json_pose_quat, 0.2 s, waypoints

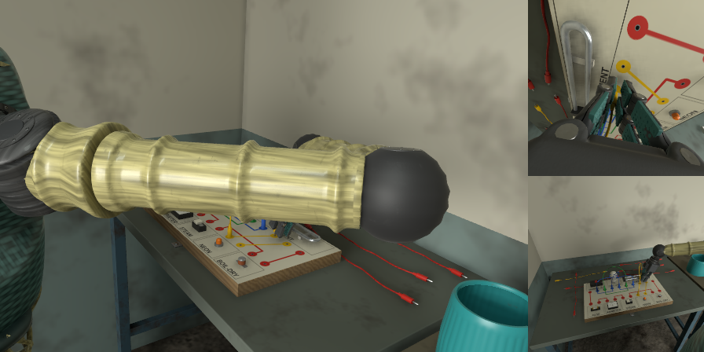R 610 -395 72, 18 35 -92, -88 48 1, 11. Base. Camera -364 -817 566, 85 42 -33, 46 -89 5
{"arm": {"position": [0.610, -0.395, 0.072], "rotation": [0.170, -0.499, 0.843, 0.104], "gripper": 0.011}, "base": [0.000, 0.000, 0.000]}

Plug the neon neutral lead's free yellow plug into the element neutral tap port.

{"arm": {"position": [0.611, -0.394, 0.068], "gripper": 0.000}}
